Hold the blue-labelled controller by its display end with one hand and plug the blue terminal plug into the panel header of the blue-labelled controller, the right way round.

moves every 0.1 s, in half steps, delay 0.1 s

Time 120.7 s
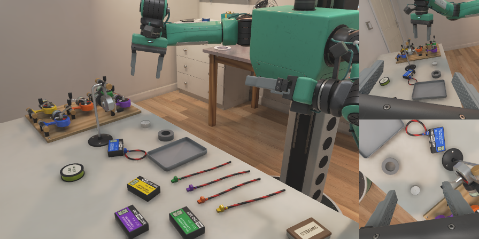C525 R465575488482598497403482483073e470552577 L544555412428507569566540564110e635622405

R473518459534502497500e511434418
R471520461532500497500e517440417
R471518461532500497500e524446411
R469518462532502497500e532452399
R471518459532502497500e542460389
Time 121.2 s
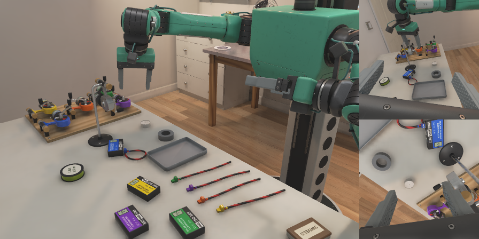C525 R457580477486595529402492480073e476535553 L544555412428507569565540564110e635622405

R471520459534500497500e554472380
R471518459535500499500e564492370
R473524467529500500500e564510378
R475536477522500499500e558536398
R478552492514500499500
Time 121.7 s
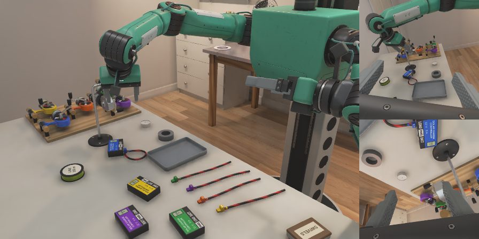C525 R449586466489583554402499480073e491534523 L544555411428507569566540564110e635622405

R483572506
R483582516
R483582518
R485582517
R487582515
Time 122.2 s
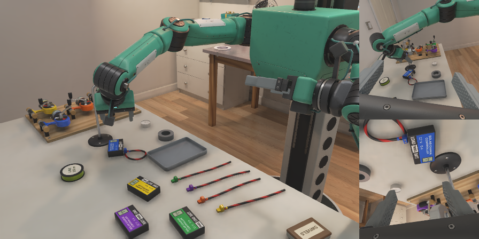C525 R444607469489582557402500480073e491547521 L544555412428507569566540564110e635622405

R486572513
R490554512
R496530509
R499512506
hold
